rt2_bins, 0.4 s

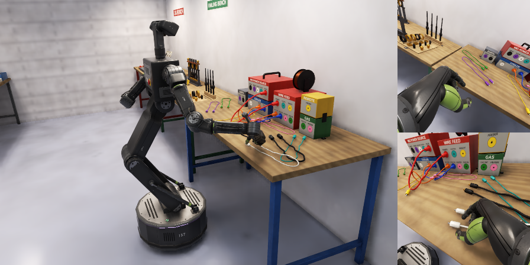R 381 -477 840, -12 67 -74, 99 16 -1, 19, tips 15 23 124, 15 70 126, 6 44 74, -10 40 66, -21 39 60. L 163 441 970, 54 -61 -58, -75 -67 0, 19, tips 14 -23 124, 15 -71 125, 6 -43 74, -10 -40 66, -21 -39 59. Base. Camera -385 -1796 1457, 31 89 -34, 94 -35 -5

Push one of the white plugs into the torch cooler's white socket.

0 129 132 125 128 128 130 251 129 135 127 129 121 127 128 128 127 128 128 127 128 128 126 128 128 128 128 128 128 205 128 128 128 128 128 128 128 128 128 128 128 128 128 128 128 128 128 128
